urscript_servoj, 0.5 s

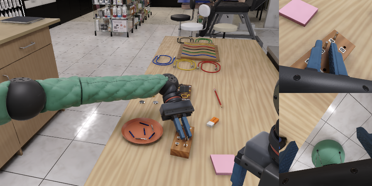R joints 89 38 -82 97 90 -98 59, 820 -145 208, 0 0 -100, 0 -100 0, 110. L joints 77 23 -82 33 140 -94 77, 1011 207 44, -30 -81 -50, -94 34 0, 14. Torso joints 627. Camera 530 -210 547, 50 72 -48, 81 -58 -2
servoj([1.5619, 0.6668, -1.4298, 1.6925, 1.5707, -1.7023, 1.0253]) # right
rq_move(0) # right
servoj([1.3386, 0.4036, -1.4351, 0.5709, 2.4407, -1.6455, 1.3352]) # left
rq_move(222) # left
set_torso([0.627])

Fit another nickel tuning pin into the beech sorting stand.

servoj([1.5629, 0.6673, -1.4291, 1.6930, 1.5716, -1.7033, 1.0256]) # right
servoj([1.4373, 0.4802, -1.5573, 0.7270, 2.3159, -1.5662, 1.3883]) # left
set_torso([0.626])
